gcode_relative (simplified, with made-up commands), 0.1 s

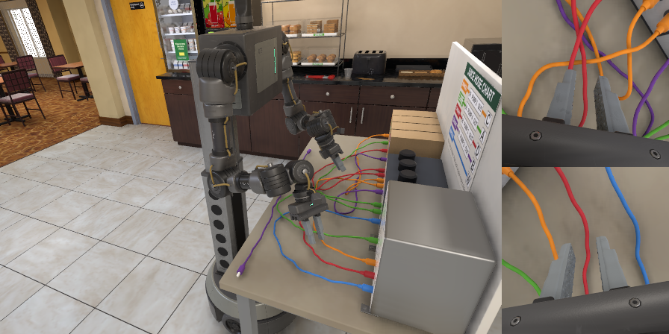R 424 -382 91, 36 -29 -89, -60 -80 2, 25. L 422 78 93, 50 7 -87, 55 -80 25, 22. Base. Camera 561 -1073 715, -39 79 -47, 91 41 -7

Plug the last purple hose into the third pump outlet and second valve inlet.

T1 G91 G1 X-13.0 Y-8.7 Z-1.9 A-0.1 B-0.1 C-3.2 S24.6
T2 G91 G1 X-14.5 Y19.4 Z-1.2 A1.0 B0.7 C3.4 S21.6
